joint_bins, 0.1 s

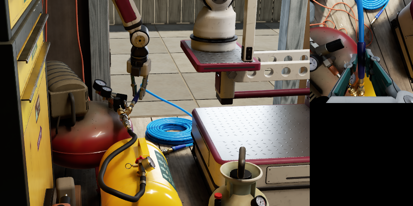R joints -1 61 -18 142 -6 -23 -69, 629 -138 355, 0 -23 -97, -92 38 -9, 18. Torso joints 67. Camera 782 1772 1015, -11 -93 -34, -99 11 0

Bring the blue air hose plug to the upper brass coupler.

128 128 128 128 128 126 128 0 128
